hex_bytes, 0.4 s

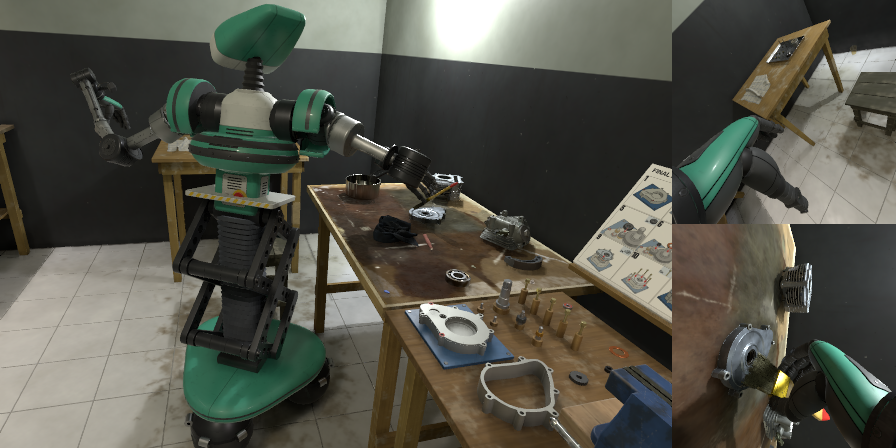R 363 493 1446, 60 67 -43, 59 -1 81, 37, tips 15 20 124, 22 71 125, 4 72 125, -13 65 121, -28 67 109. L -847 353 1665, 0 100 0, -27 0 -96, 96, tips 15 12 123, 21 -106 124, 4 -106 125, -13 -107 122, -28 -104 102. Base. Camera 581, 2 39 92, 100 -6 0

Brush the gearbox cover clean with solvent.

9F077E850800800800C4E800800800800800800800800800800800800800800800800800800800800800000800800800800800800800800800800800800800800800800800800
